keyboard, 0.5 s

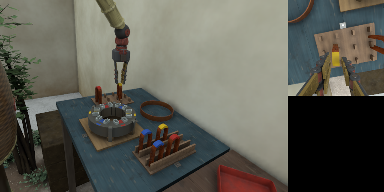R -107 375 996, 0 100 -1, -90 0 -43, 25. Base. Camera 509, 4 42 91, 99 -10 0

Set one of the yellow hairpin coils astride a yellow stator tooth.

> f14 w1 x17
